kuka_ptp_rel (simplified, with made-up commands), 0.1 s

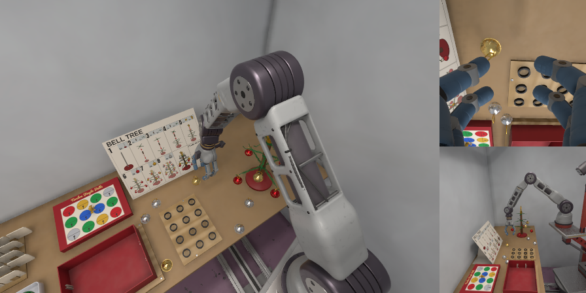R joints 16 45 104 20 35 156, 754 -102 147, 1 21 -98, -99 15 2, 46, tips 19 -31 147, 18 31 147, -18 31 147, -18 -31 147. Torso joints 521. Base. Camera 360 223 939, 43 -46 -78, -73 -68 0

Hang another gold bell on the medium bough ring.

PTP_REL {A1 -0.52, A2 2.46, A3 -2.14, A4 0.78, A5 -0.98, A6 0.40}
GRIP(46.1)
